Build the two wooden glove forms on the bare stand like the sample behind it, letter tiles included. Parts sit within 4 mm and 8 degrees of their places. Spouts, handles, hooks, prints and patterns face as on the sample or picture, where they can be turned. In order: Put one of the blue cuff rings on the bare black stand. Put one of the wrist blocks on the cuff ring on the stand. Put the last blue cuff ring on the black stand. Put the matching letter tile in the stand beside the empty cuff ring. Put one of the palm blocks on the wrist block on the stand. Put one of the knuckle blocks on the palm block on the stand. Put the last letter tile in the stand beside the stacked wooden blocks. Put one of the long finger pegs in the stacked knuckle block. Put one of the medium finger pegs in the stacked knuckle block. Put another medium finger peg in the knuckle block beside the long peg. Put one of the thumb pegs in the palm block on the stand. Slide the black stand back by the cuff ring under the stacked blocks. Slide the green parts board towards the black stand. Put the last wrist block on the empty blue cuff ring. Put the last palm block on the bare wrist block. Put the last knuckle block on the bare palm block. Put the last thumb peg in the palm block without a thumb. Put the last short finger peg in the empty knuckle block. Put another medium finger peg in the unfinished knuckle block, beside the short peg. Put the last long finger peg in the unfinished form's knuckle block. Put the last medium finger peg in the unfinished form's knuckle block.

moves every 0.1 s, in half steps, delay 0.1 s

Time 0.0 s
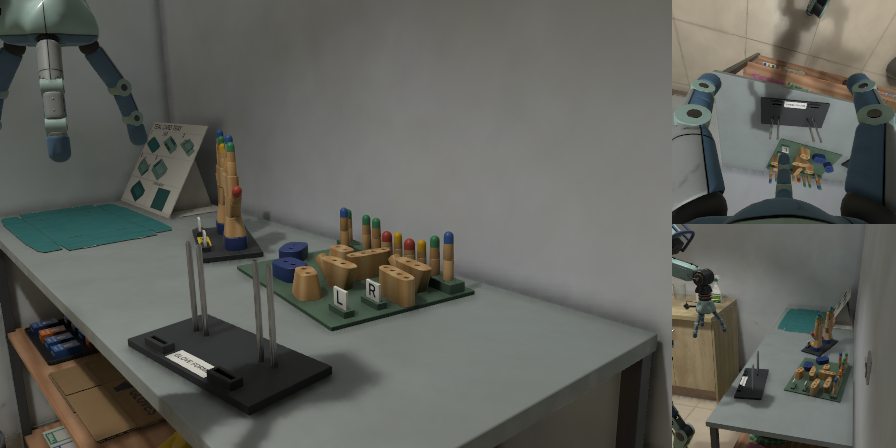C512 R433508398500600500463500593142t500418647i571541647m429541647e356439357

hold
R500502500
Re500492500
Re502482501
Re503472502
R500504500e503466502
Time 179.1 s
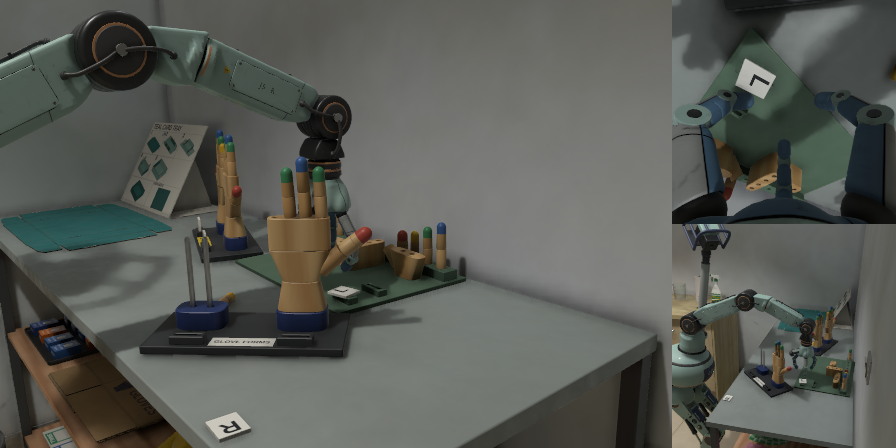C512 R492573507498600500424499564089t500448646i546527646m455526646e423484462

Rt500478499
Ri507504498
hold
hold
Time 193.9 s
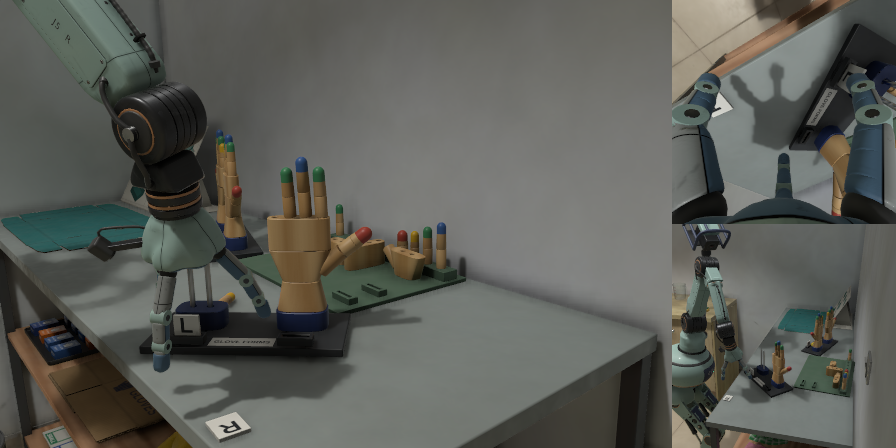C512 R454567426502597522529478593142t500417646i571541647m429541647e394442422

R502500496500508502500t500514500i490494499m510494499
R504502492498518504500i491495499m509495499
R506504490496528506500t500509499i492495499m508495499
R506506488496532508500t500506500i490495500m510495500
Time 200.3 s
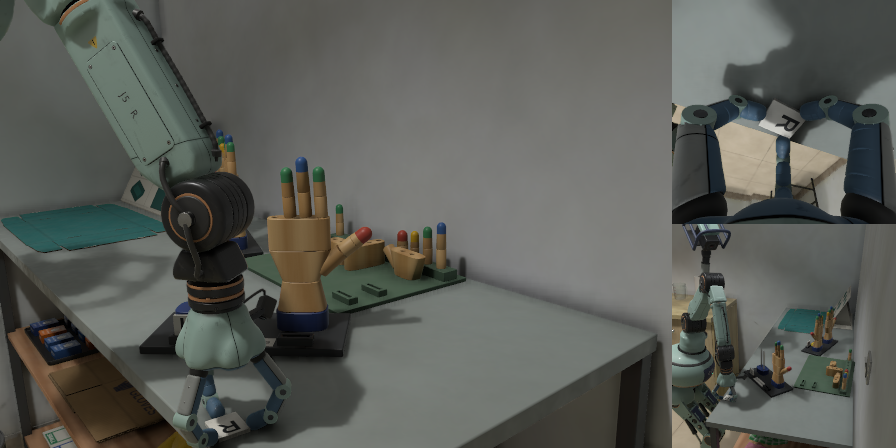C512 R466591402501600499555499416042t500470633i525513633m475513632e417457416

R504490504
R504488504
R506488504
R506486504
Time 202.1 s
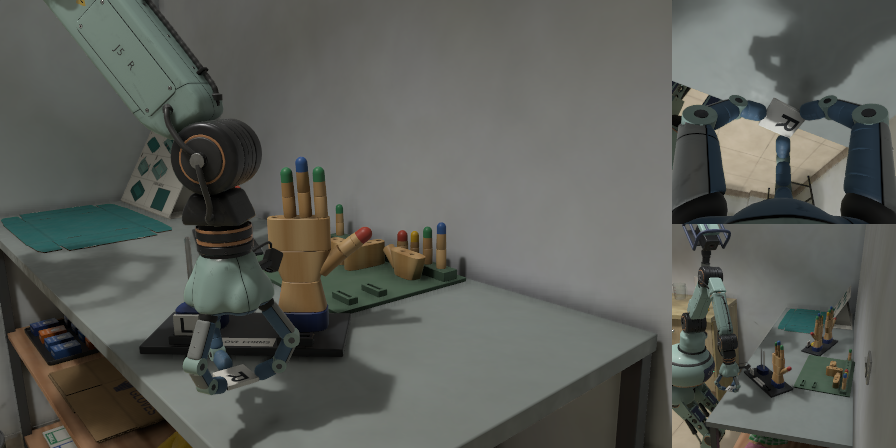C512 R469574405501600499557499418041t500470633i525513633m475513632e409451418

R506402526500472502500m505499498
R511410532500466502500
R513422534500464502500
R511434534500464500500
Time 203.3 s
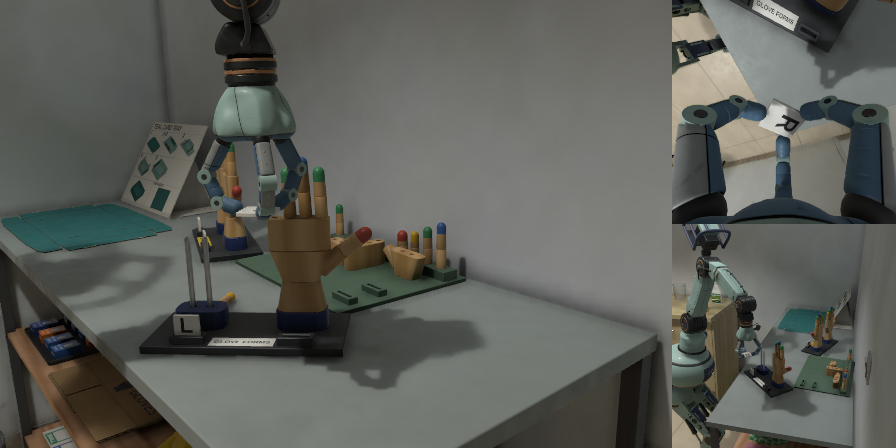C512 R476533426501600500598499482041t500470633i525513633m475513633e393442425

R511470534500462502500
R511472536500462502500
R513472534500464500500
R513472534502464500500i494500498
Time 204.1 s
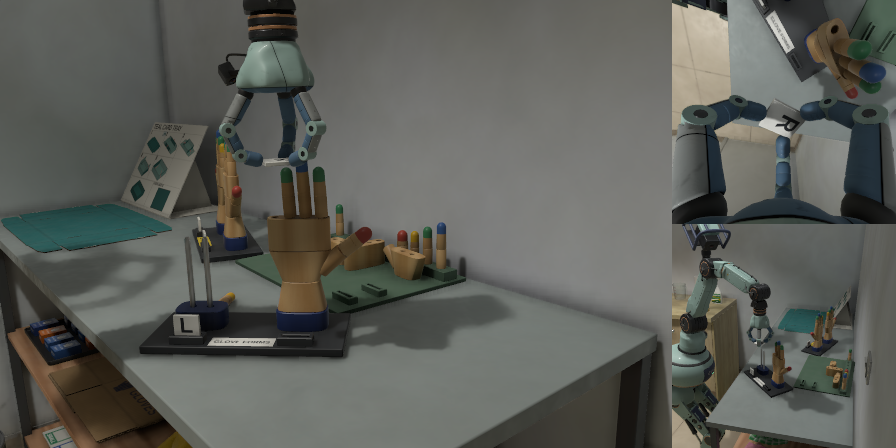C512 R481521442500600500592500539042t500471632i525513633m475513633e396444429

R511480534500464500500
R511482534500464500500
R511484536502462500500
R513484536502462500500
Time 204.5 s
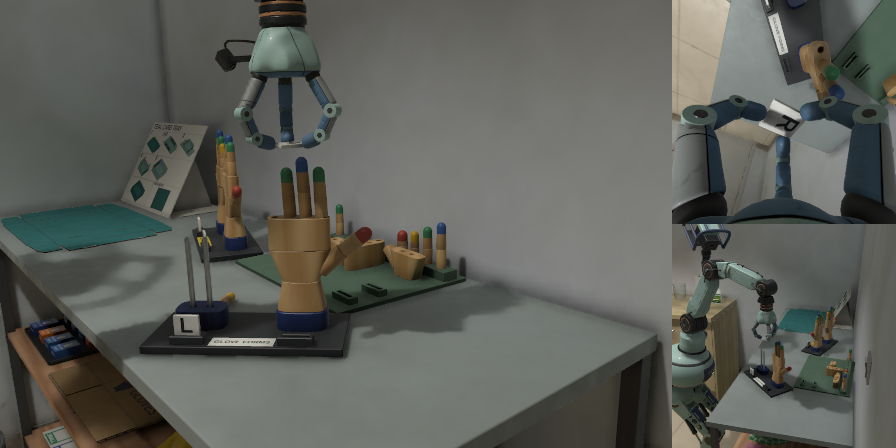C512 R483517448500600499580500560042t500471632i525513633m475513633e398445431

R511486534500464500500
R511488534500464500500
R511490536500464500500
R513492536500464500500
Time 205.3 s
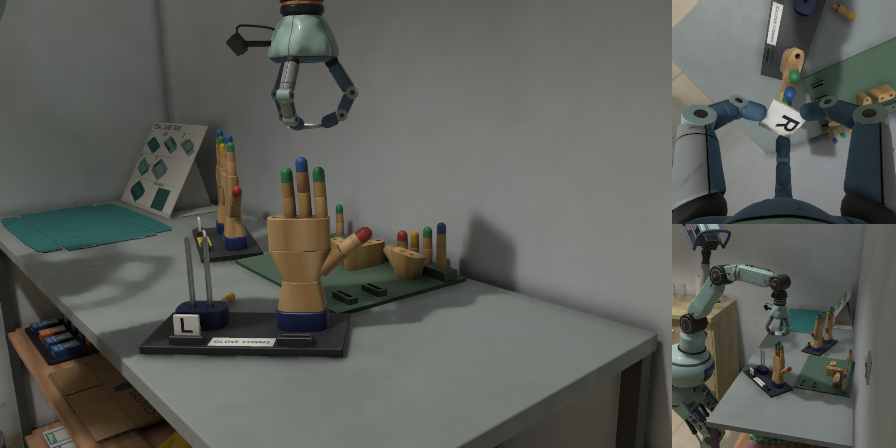C512 R489512465500600500532500595042t500471632i525513632m475513633e406451437

R511500536500464500500
R513502536500462500500
R513502534502464500500
R513506534502464498500
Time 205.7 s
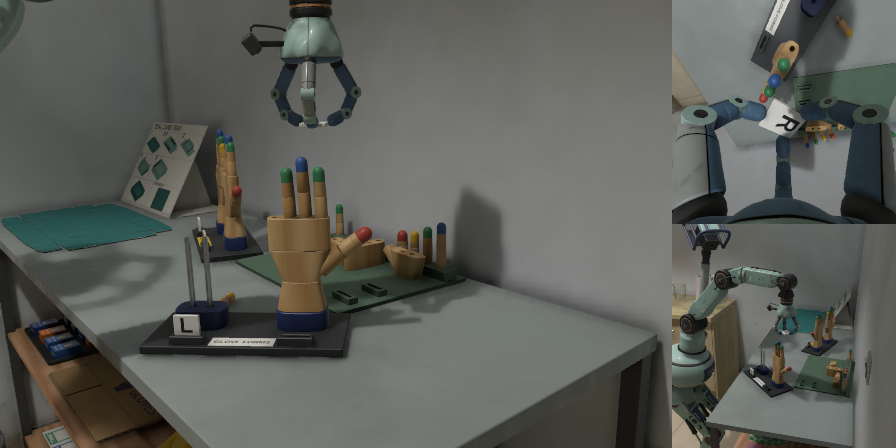C512 R491512473500600500504500600042t500471632i525514632m475513633e410456441

R511510536500462498500
R511514536500464500500
R513520534500464500500
R513526534500464500500
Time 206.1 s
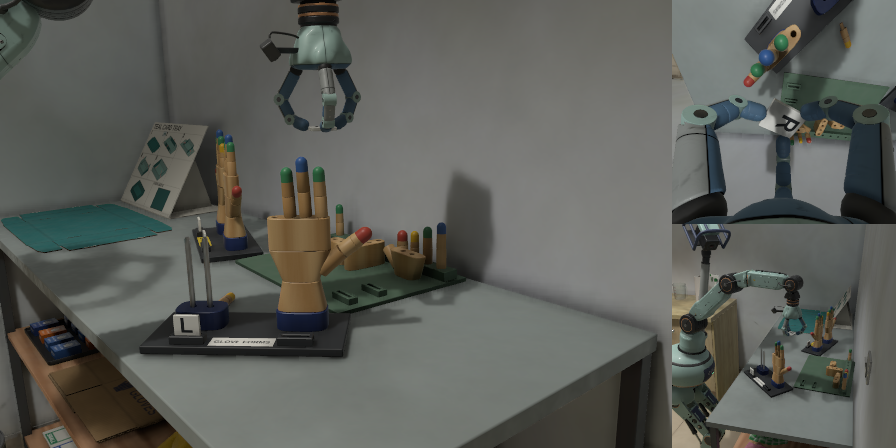C512 R494514481500600500476500597042t500471632i525514632m475513633e414461445

R511532536500464500500
R511544536502464500500
R511556534502464500500
R513570534500464498500t500500501i495498498
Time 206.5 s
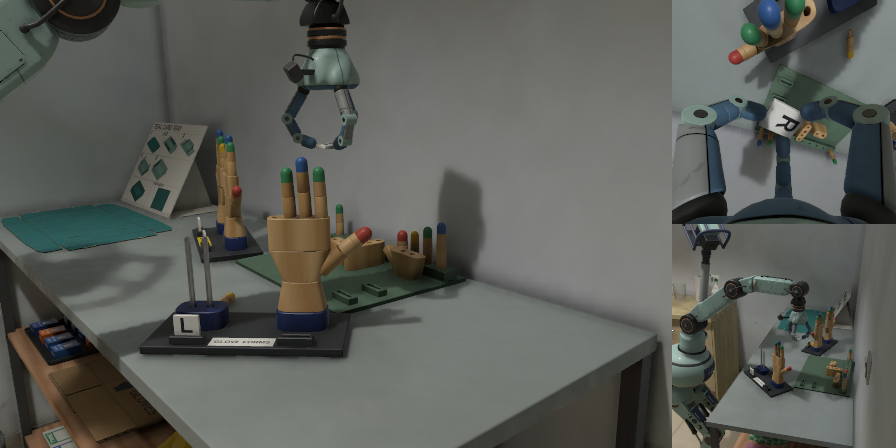C512 R496523488500600500450500587042t500471632i525514632m475513633e418468449

R511584532500466498500
R509598530500470500500
R508602524500476500500i494499498
R506608518500482500500t500501499
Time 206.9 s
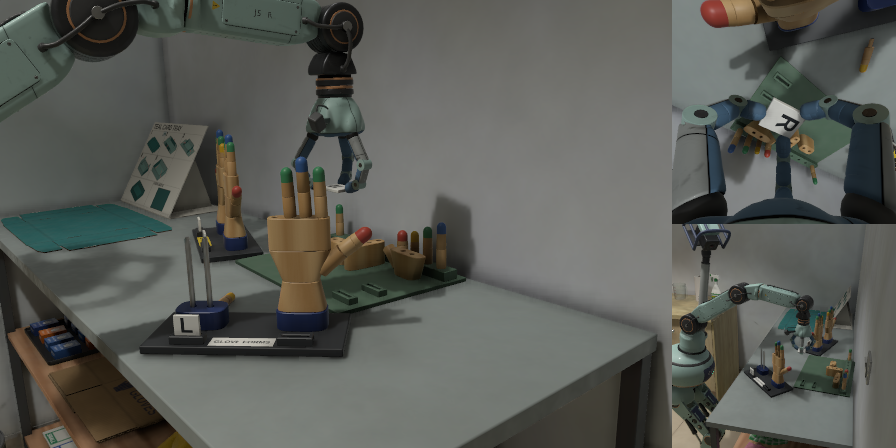C512 R498542495500600500430500572042t500470634i526513632m475513632e421474454

R504608512502486498500
R502608508502490498500
R502604506500494500500
R500594504500496500500
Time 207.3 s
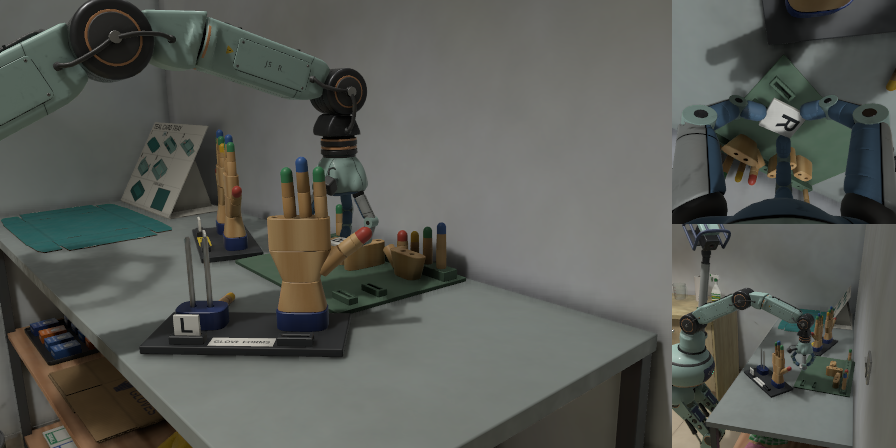C512 R499566497500600500424500565042t500470633i526513633m475513632e425481456

R500574502
R500546500
R500528500
R500512500
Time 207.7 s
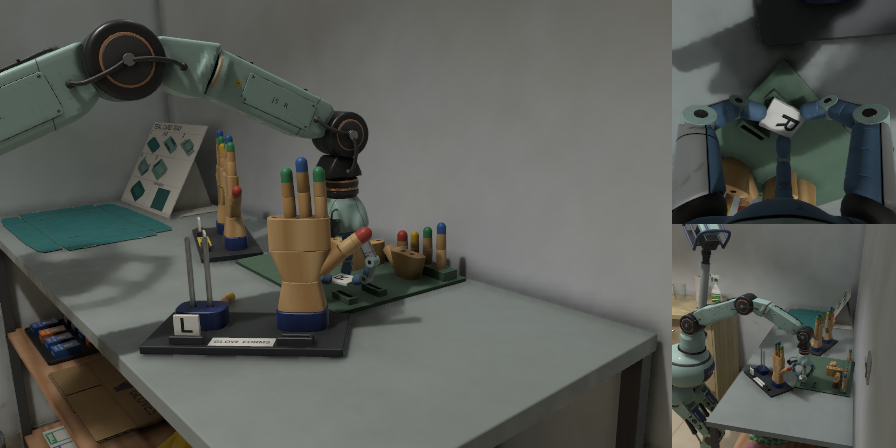C512 R499580498500600500423500564042t500470633i526513633m475513632e427488458

hold
Ri493500498
hold
hold
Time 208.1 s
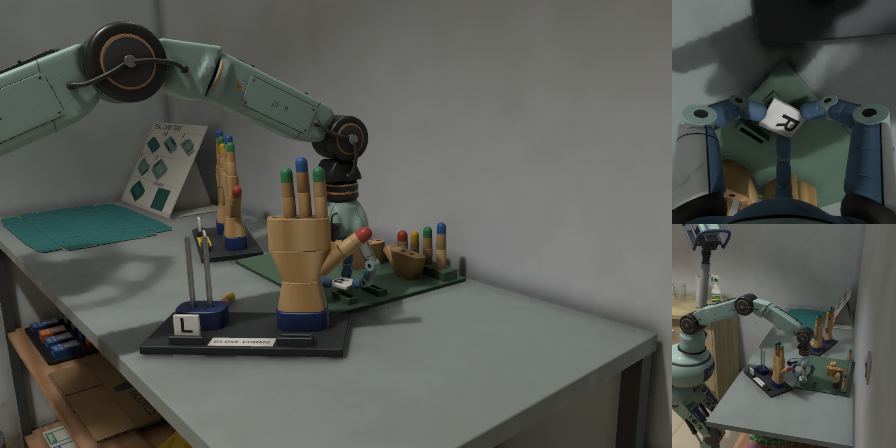C512 R499581498500600500423500564042t500470633i526513633m475513632e428488458

R500508500500502500500
R500514502
R500516502498504502500
R500514502
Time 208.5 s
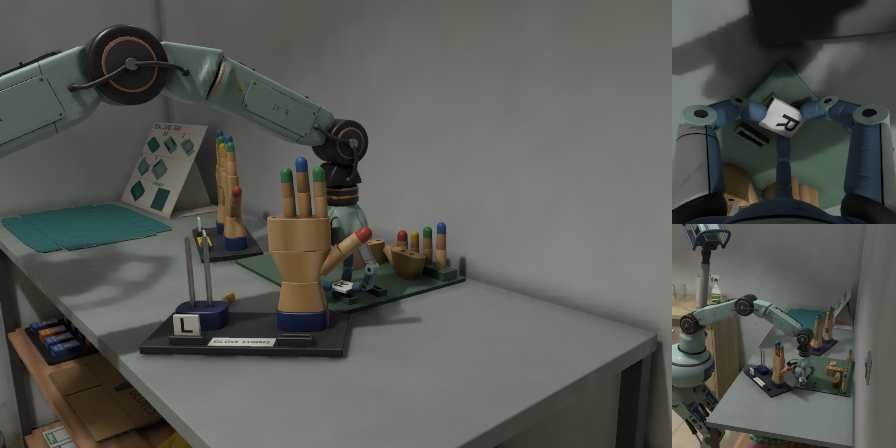C512 R499583498500600500424500565042t500471633i526513633m475513632e428489459

R502512502
R500508500
hold
R500502500
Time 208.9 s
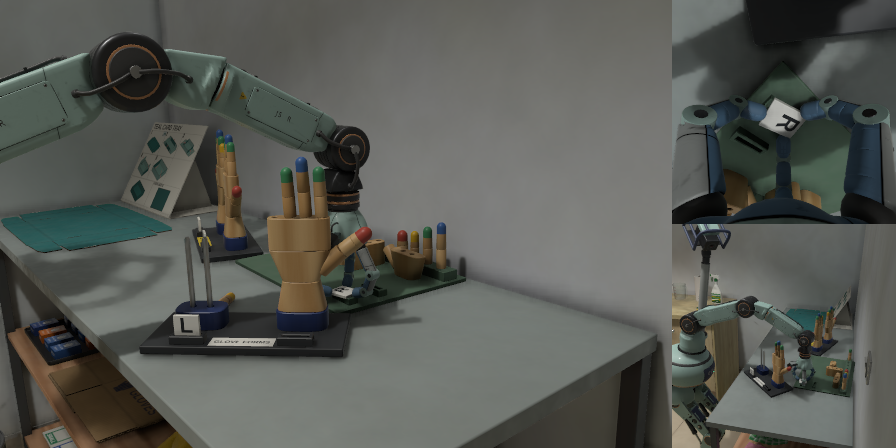C512 R499585498499600499424500565042t500471633i526513633m475513632e429491459

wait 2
Ri495500498m504499498
Ri498500499m502500499
Rt500499500i501501500m499501500
Rt500496500i503502500m497502500
Rt500495502i504502502m496502502
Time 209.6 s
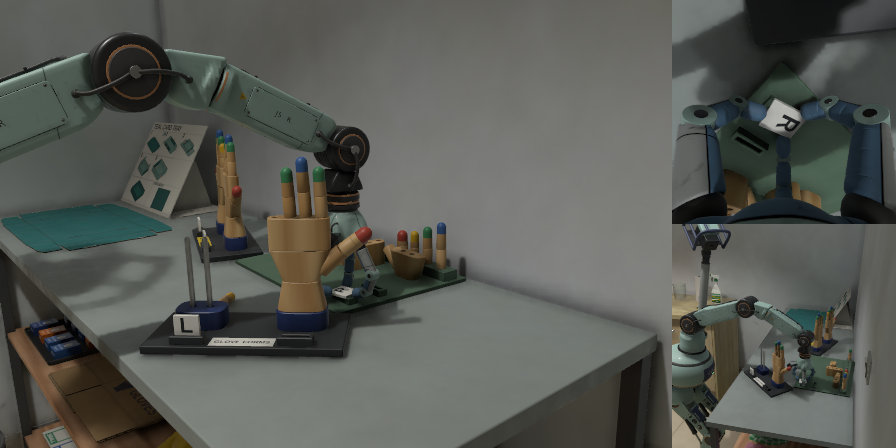C512 R499585498499600499424500565042t500471633i526514633m475514632e429491459

R500500500
Rm498501501
Rt500497502
R500500500
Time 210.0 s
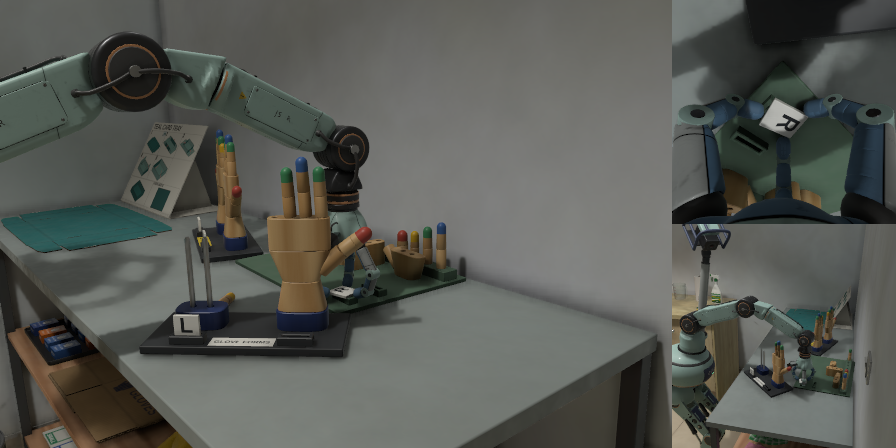C512 R499585498499600499424500565050t500467633i529515634m471516634e429491459

R500490500t500497501
R498478504t500497501
R490470512t500499500i500501500m500500501
R480468522t500501500m500501501
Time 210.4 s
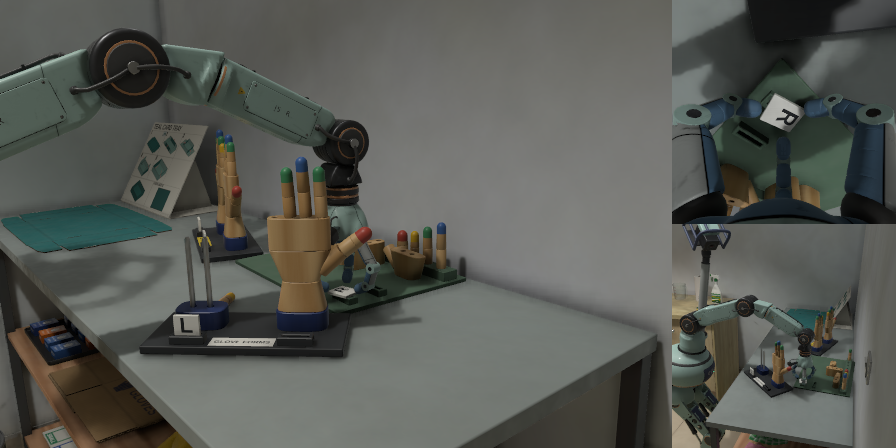C512 R499582499499600499424500566052t500464635i529515634m471516634e428490459

R473464532t500502500
R469462537
R476472528
R484484516
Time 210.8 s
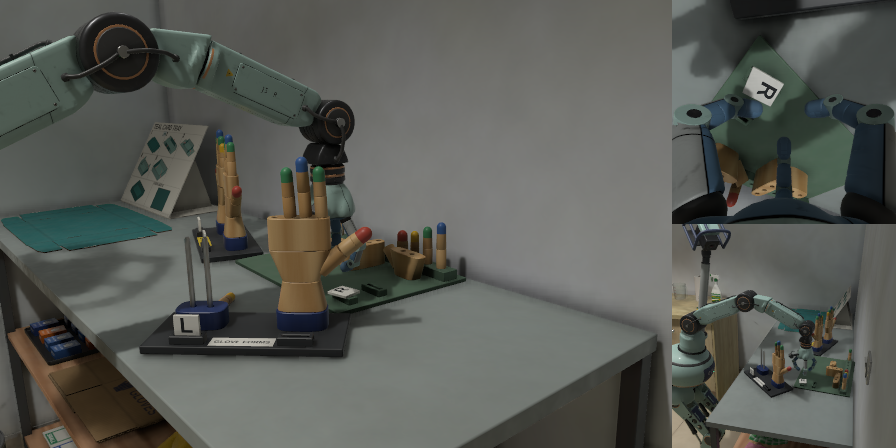C512 R493574506500600499424500565051t500466635i529516634m471517635e424485461

R494492508
hold
hold
hold
Rt500498502i502501502m498501502
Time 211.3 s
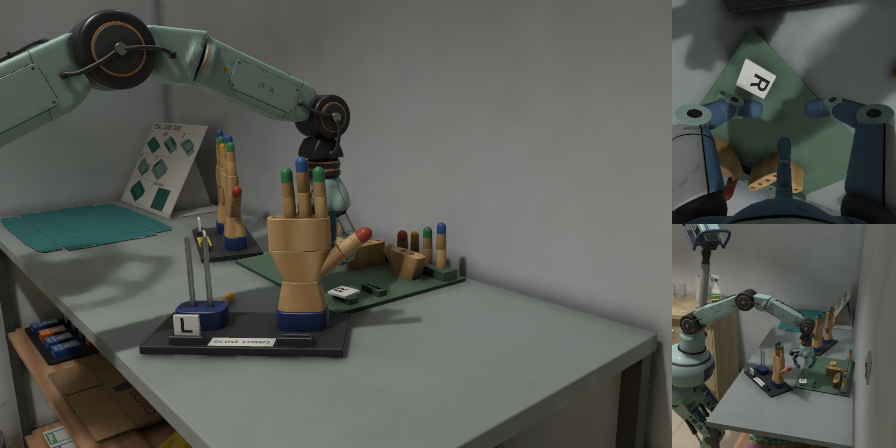C512 R492573507499600499424500565051t500466635i529516634m471517635e423484462

Rt500488508i511507508m489506508
Rt500472512i526515513m474515513
Rt500459510i536521510m464521510
Rt500466504i531519504m468518504
Rt500478499m481511499
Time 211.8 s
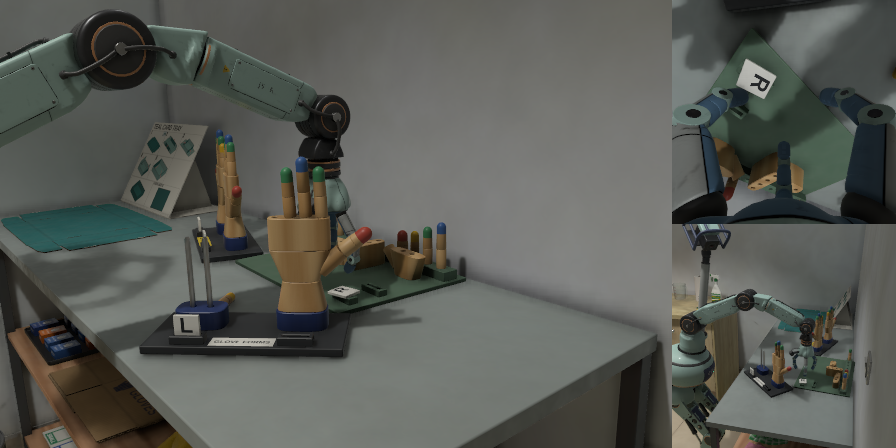C512 R492573507499600499424500565104t500440647i552530647m448530648e423484462

hold
hold
Rt500498500i501500500
Rt500499500
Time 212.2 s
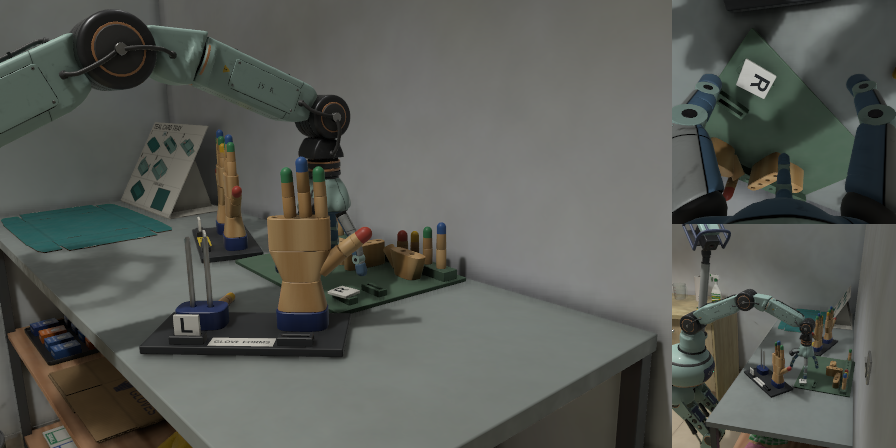C512 R492573507499600499424500565142t500419646i570541647m430541647e423484462

hold
R498500500496500496500t500513500i490494500m510494500
R498500500492500490500
R496502502486500484500t500512500i490494500m510495500
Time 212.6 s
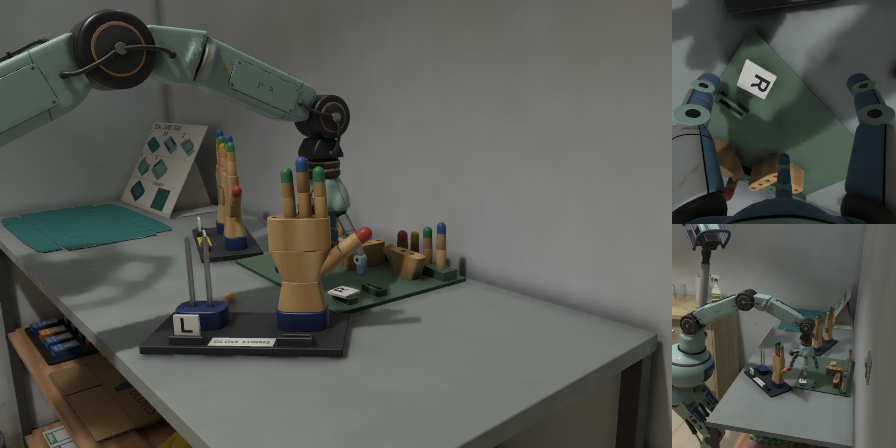C512 R492573507500600498424501565142t500420647i569540647m431540647e422484463

R494504502480500478500t500507499i491495499m509495499
R496504500478502474500t500506500i490494500m509495500
R496502502478500472500t500505500i490494500m509494500
R494504502478500472500t500506500i490494500m510494500
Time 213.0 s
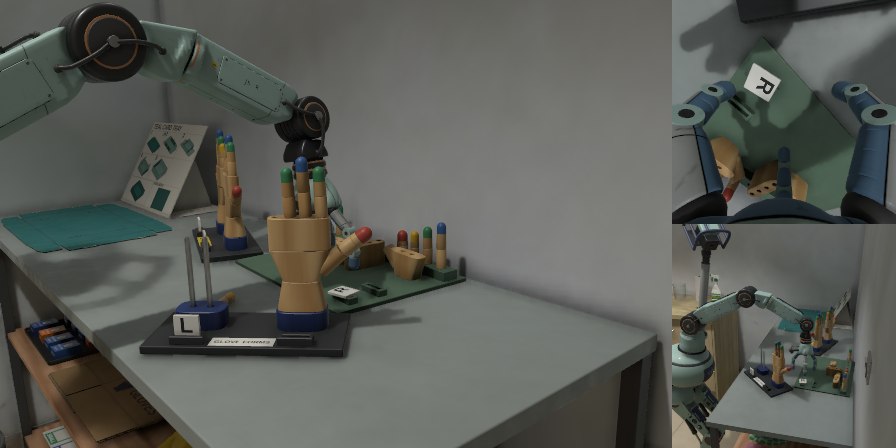C512 R492574507515598485427521564113t500434646i555532647m445532647e418481466

R494504502476500472500t500507500i490494500m510494500
R496504500476500472500t500508500i490494500m510494500
R496504500478500472500t500508500i490494500m510494500
R496506500478500474500t500508500i490494500m510494500
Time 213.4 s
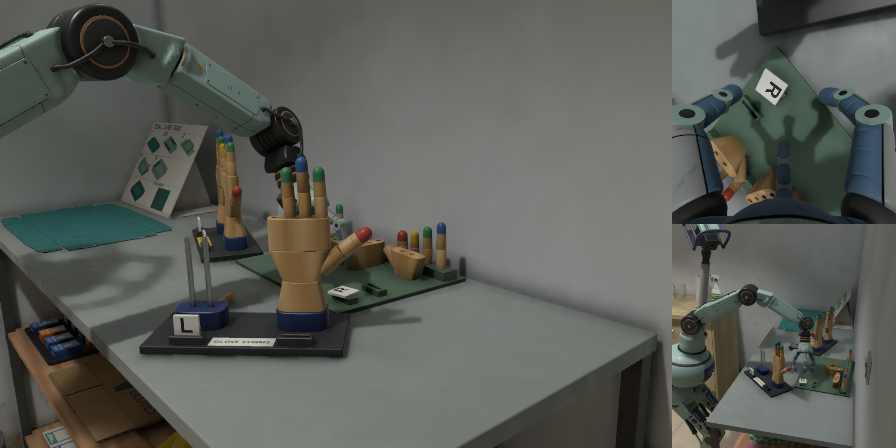C512 R491574507532590471432544559093t500441647i545526647m455526647e413481472

R496506502476500474500t500508500i490494500m511494500
R496506502476500472500t500508500i495498500m505498500
R496506500478500472500t500512500i495498500m505498500
R498506498478500474500t500512500i497498500m503498500
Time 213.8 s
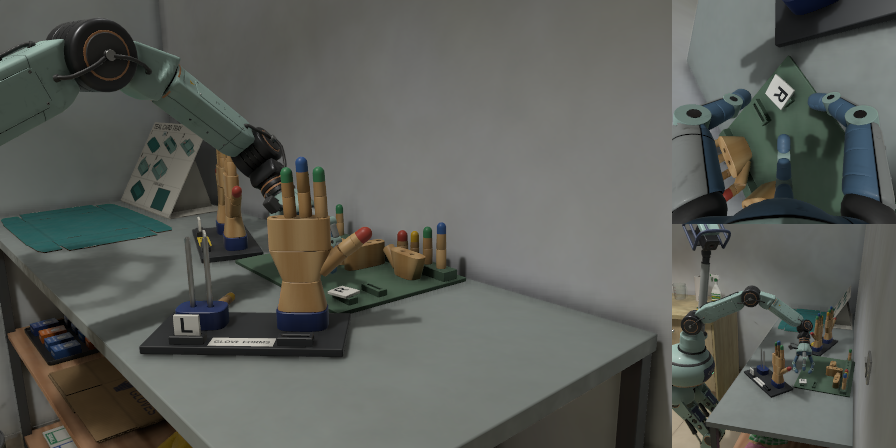C512 R491575507551573454445568548067t500452647i533519647m467519647e410485478

R500508496478500474500t500501500i498498500
R504508498484500480500t500506499i488493497m512493497
R506508494492500488500t500504500i499500500m501500500
R506506494t500508499i493496498m507496498
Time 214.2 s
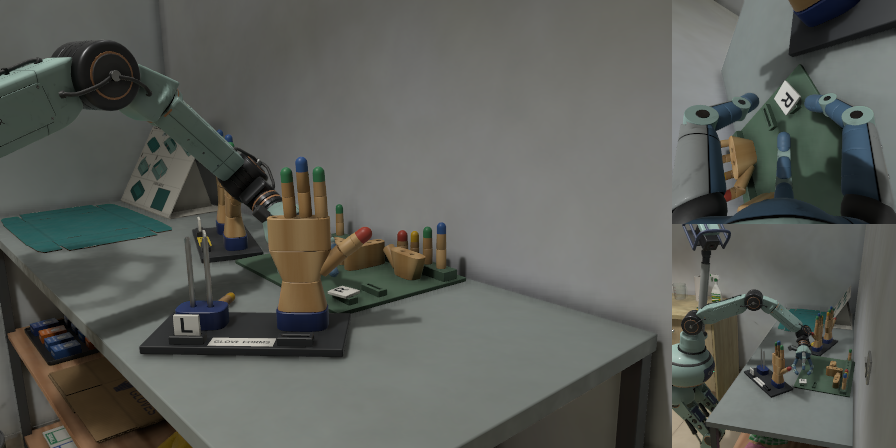C512 R491576506562555445458583537056t500459647i529517646m471517647e408492483

Rt500502500i505503501m495503501
R500502500
hold
hold
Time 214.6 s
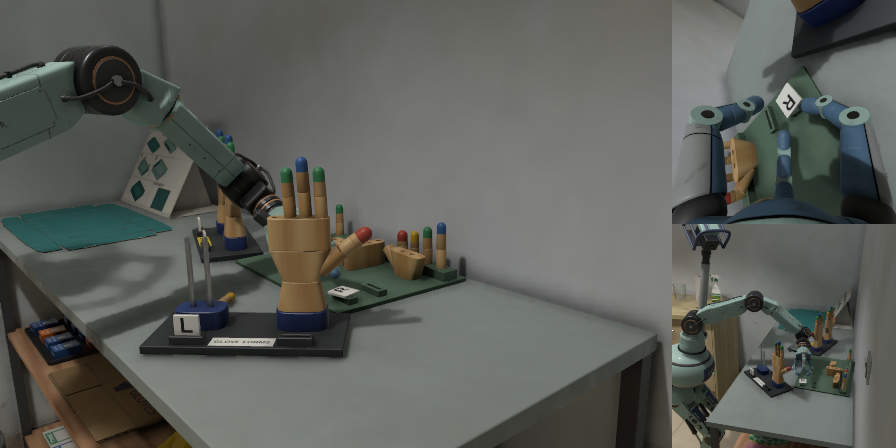C512 R492576505563554444460584536050t500465646i528516646m472516646e409493483

hold
R508506492
R516514486
R522518482
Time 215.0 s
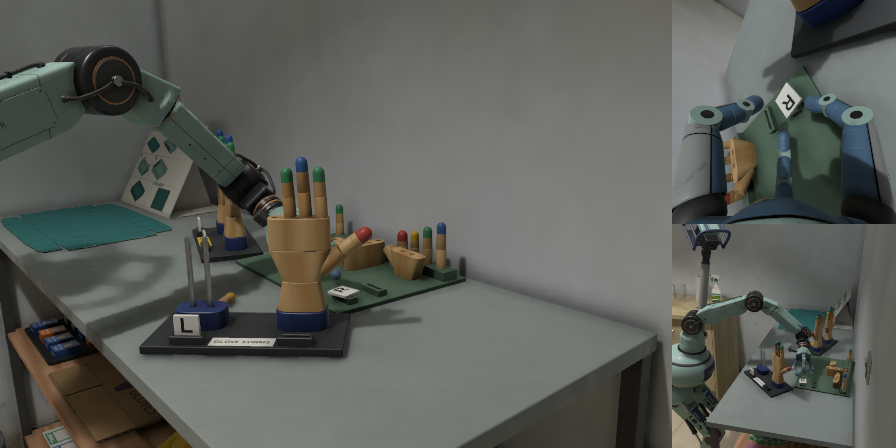C512 R492577505563554444460584536053t500465646i530517646m470517647e409493483

R522518482
R518516484
R514510488
R506504494
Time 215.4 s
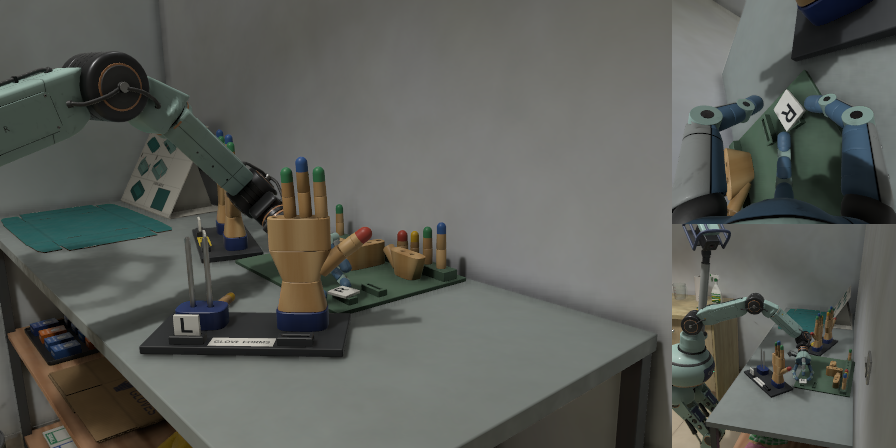C512 R497581501563554444460584536054t500465646i530518646m470517647e412495482

hold
hold
Rt500504500i496498500m504497500
hold
Ri496497500m504497500
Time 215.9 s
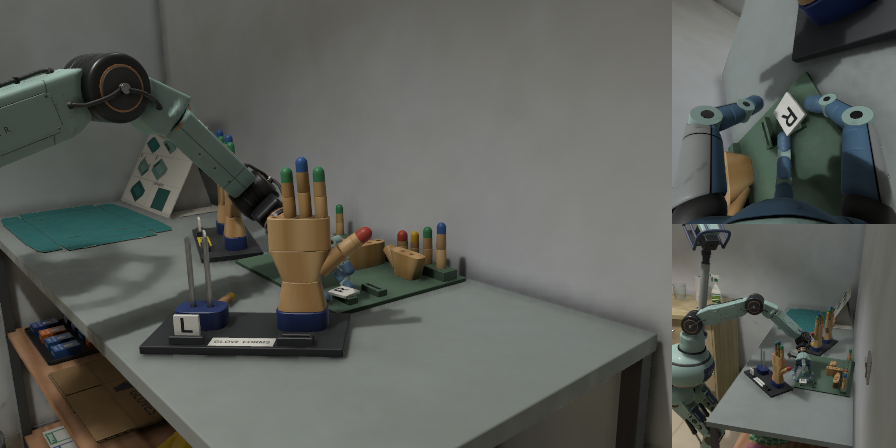C512 R497581500563554444460584536053t500466646i530517646m471517647e412496482

Rt500504500i496497500m504498500
Rt500501500i499499500m501500500
Rt500502500i496498499m504498499
Rt500502499i495498498m505497498
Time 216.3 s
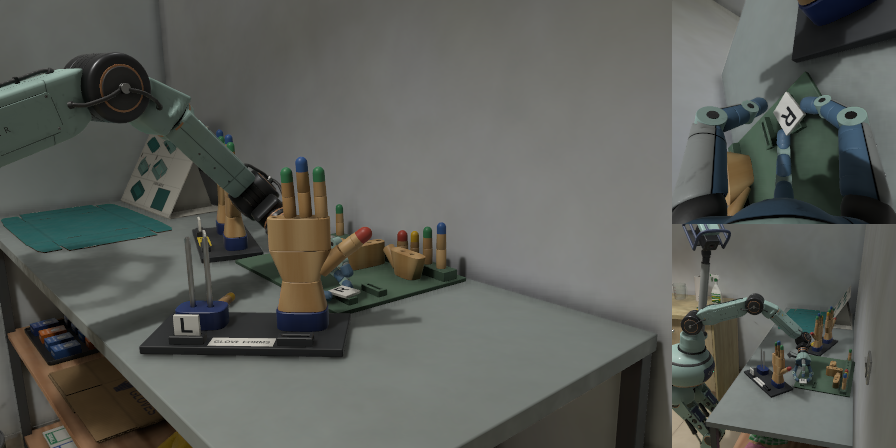C512 R497581500563554444460584536043t500471646i526514647m474514647e412496482

Rt500504499i494497498m507496498
Ri494497498
Rt500502500
hold
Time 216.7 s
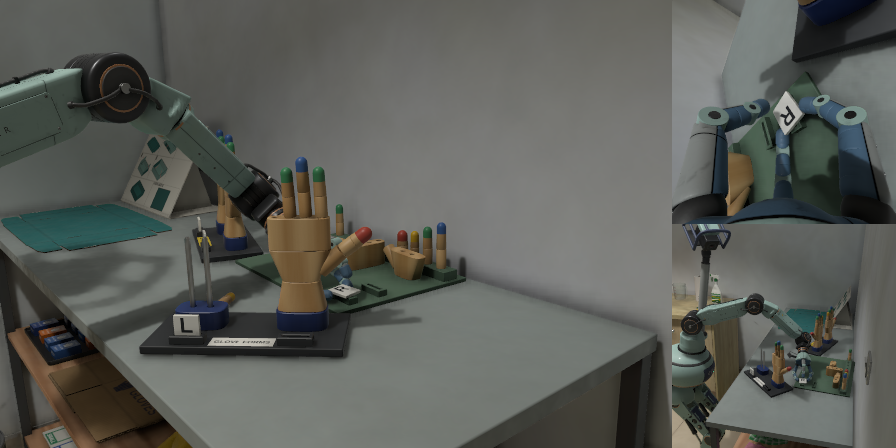C512 R497581500563554444460584536039t500474645i526513646m475512646e412496482

hold
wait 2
R500486500
R500468500502500500500
R500452502508502502500
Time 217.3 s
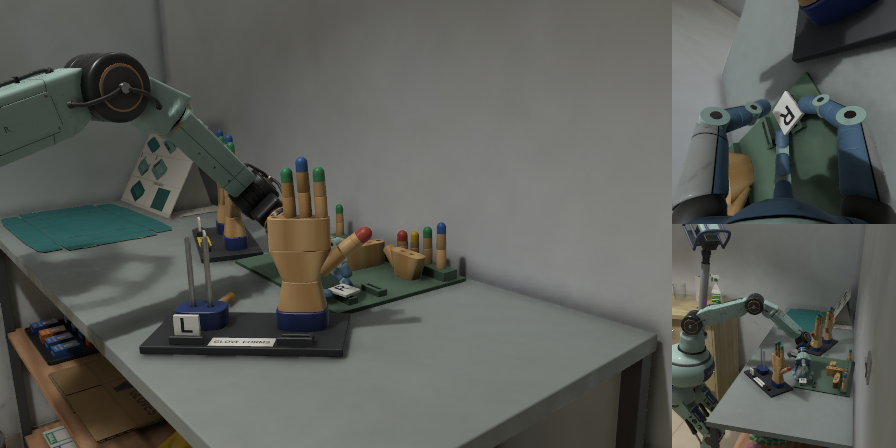C512 R498580500563554444460584536038t500474645i526512646m475512646e412495481

R498440502512502502500
R496418504516504502500
R496402506520504504500
R494392506522504506500
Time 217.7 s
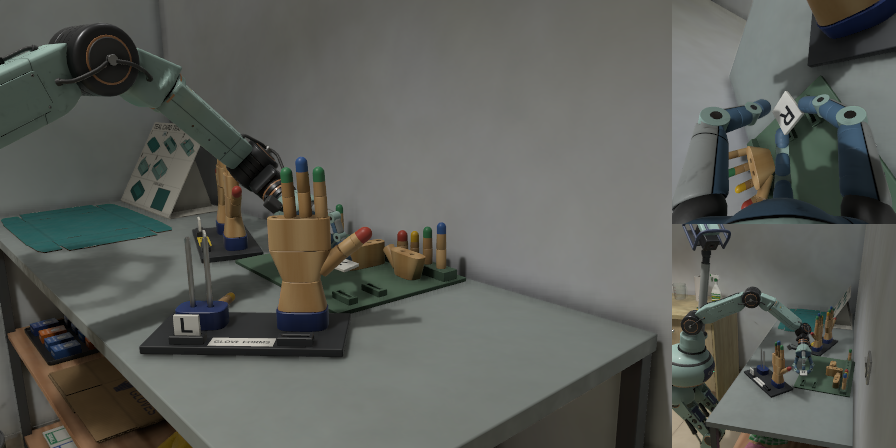C512 R497567501562559448460581543038t500474645i526512646m475512646e410484477

R494390504524506506500
R494394502524508504500
R494392498526508506500
R492394486528508508500
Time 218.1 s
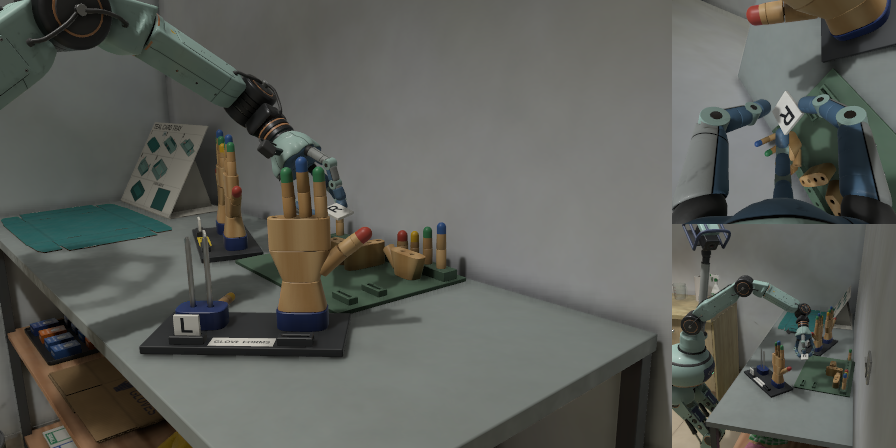C512 R496543502558569457460570559038t500474645i526512646m475512646e404468469

R488398474532510507500
R483412462534510509500
R479426452534512509500
R477438442534512511500
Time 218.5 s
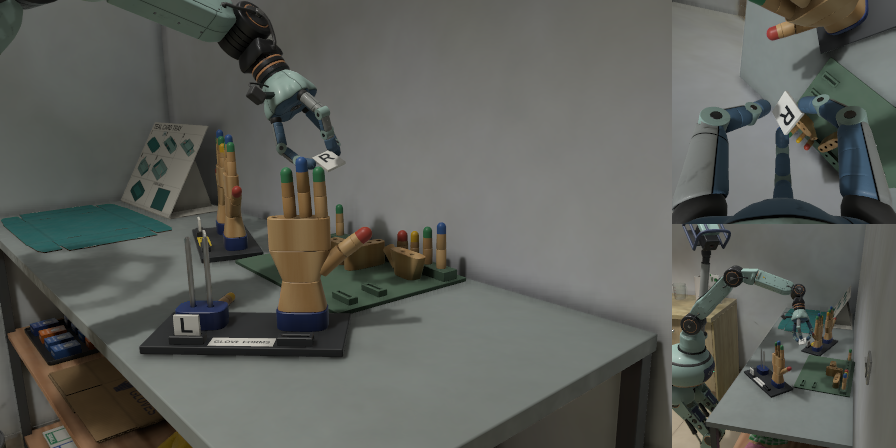C512 R493522497551581472460552576038t500474645i526512646m475512646e398455456

R477450434534512511500
R479462430534514513500
R479472430534514515500
R481480430532514515500
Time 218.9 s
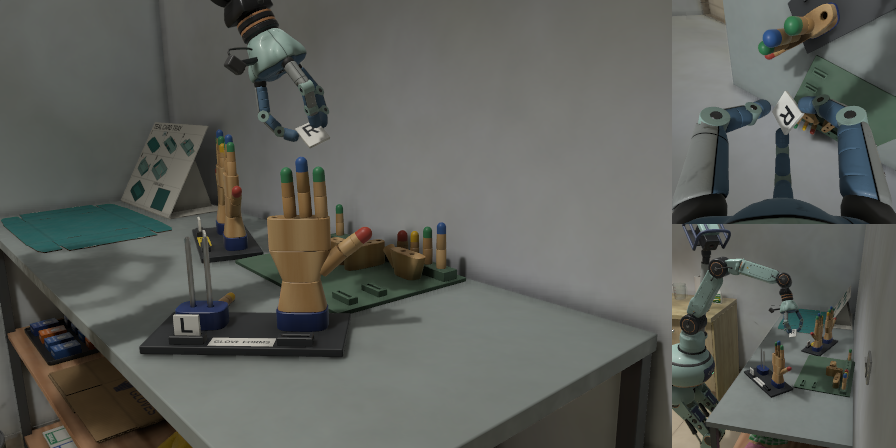C512 R487511484542590490465526590038t500474645i526512646m475512646e390444441

R483486430532514515500
R487496432532514517500
R491502432532514517500
R493508434530514519500
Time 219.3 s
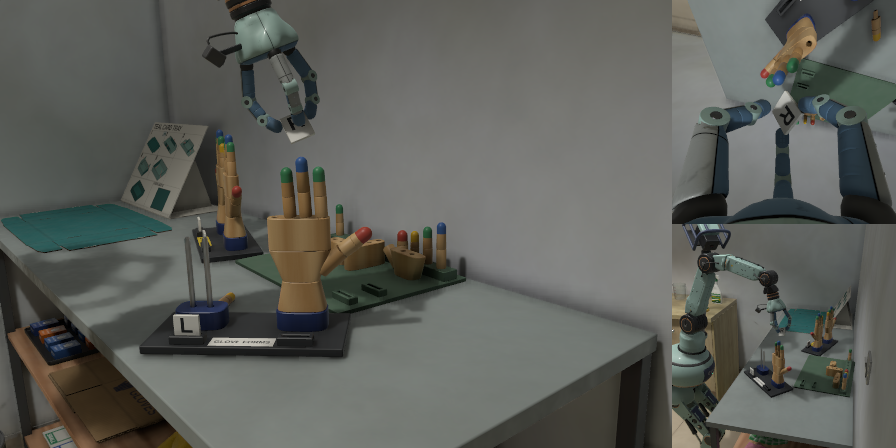C512 R483508469532594509474499597038t500474645i526512646m475511646e383439432

R493512436530514519500
R497518438530514519500
R499526440530514521500
R501540440528514524500
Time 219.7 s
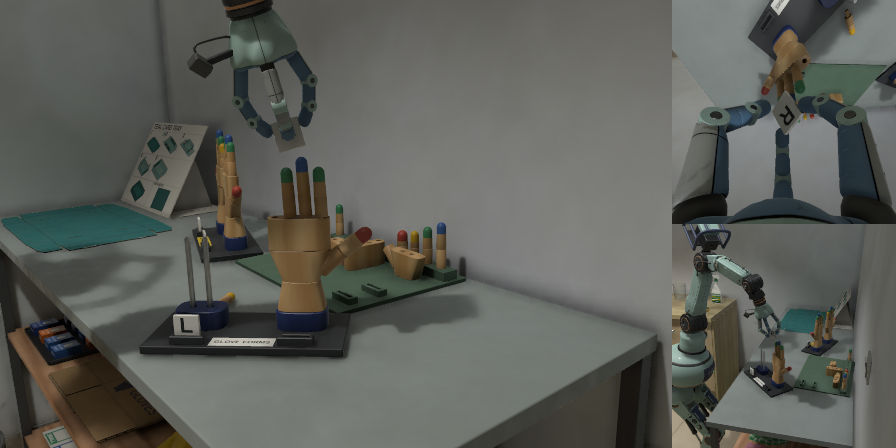C512 R482510455520593529486473595038t500474645i526512646m475511646e383438427

R501554444526514522500
R501574454524512520500
R499590464520510518500
R502600482514506514500
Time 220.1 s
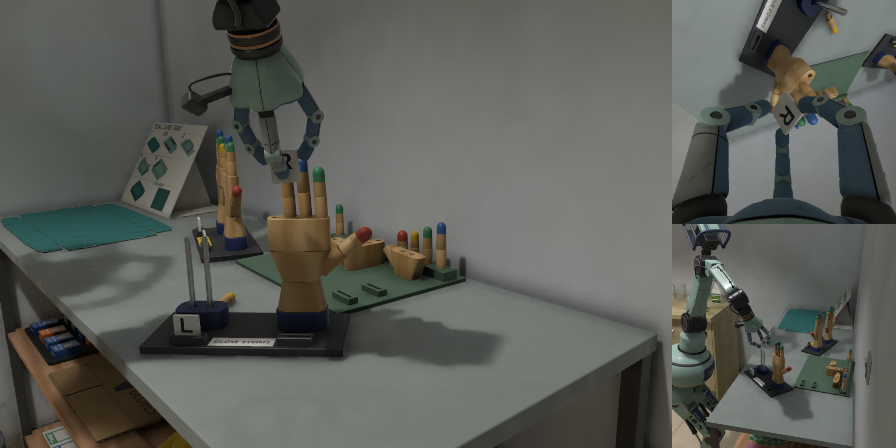C512 R481522444509588547502453588038t500474645i526512646m475511646e393441422

R502608498
R500608512502502502500
R500604516
R502604516
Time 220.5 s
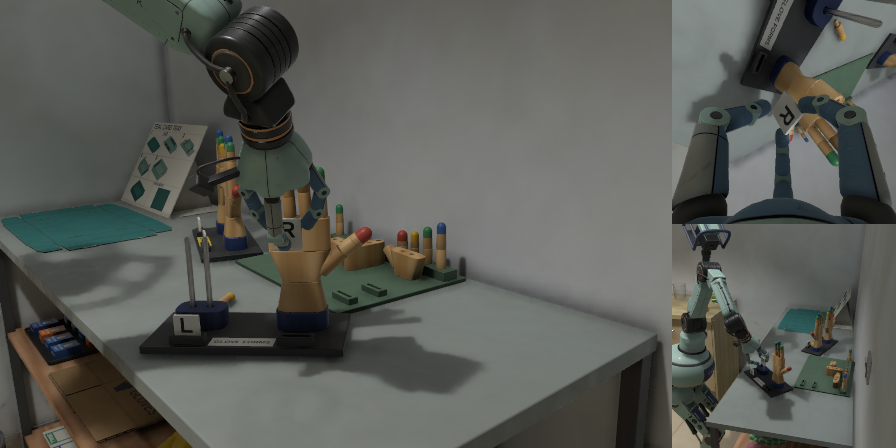C512 R482542442505585553507447584038t500474645i526512646m475511646e404447420

R502602516
R500588514
R500570510
R500544506
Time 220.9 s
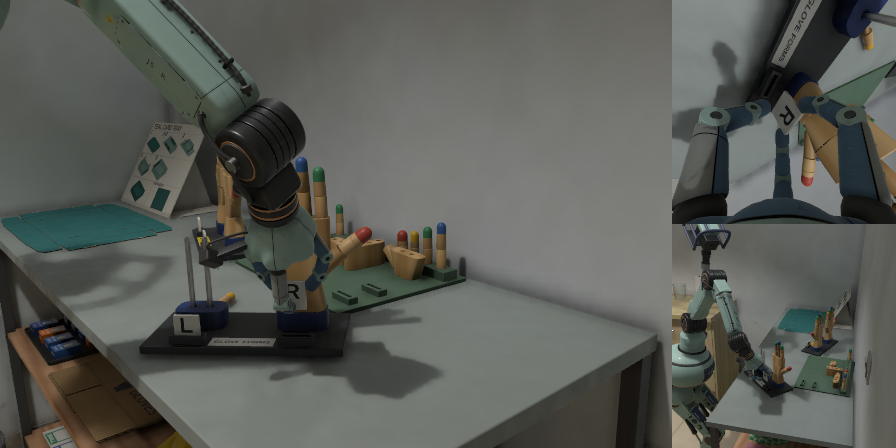C512 R482567446505585553508447584038t500474645i526512646m475511646e414455421

R500524502
R498510500
hold
hold
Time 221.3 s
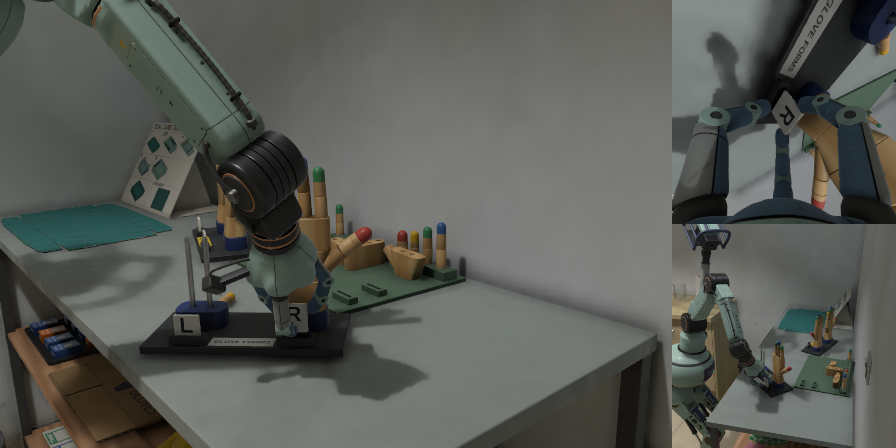C512 R482574447505585553508447584038t500474645i526512646m475511646e418458421

hold
hold
R502504502
R502510504
R502510504
